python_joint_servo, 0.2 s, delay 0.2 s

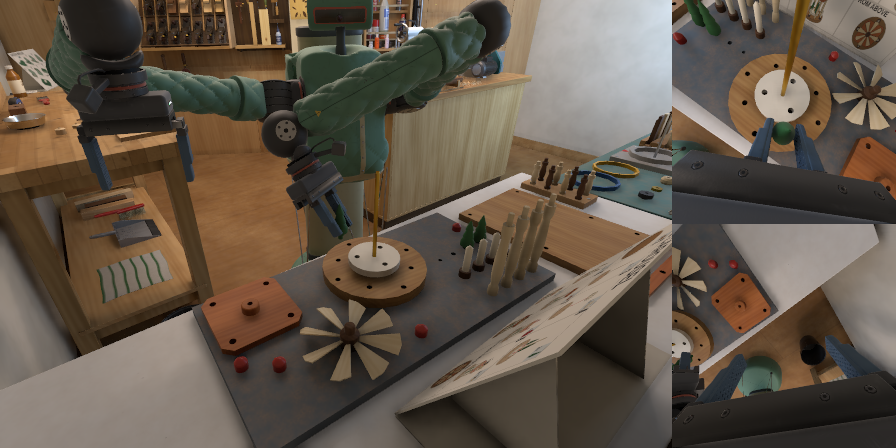R joints 117 57 -100 85 -77 104 -152, 816 -491 1071, 0 0 -100, 0 -100 0, 110. L joints 117 -1 -113 89 91 -92 128, 773 -179 913, 38 43 -82, 70 -71 -4, 29. Torso joints 472. Camera 1395 -321 1287, -85 18 -50, 22 98 -2
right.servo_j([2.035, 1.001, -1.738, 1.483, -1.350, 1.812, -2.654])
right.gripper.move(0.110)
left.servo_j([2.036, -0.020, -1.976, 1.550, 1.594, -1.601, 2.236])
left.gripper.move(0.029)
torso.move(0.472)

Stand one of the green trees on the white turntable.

right.servo_j([2.035, 1.003, -1.738, 1.485, -1.350, 1.811, -2.653])
left.servo_j([2.016, 0.007, -2.002, 1.521, 1.549, -1.564, 2.175])
left.gripper.move(0.019)
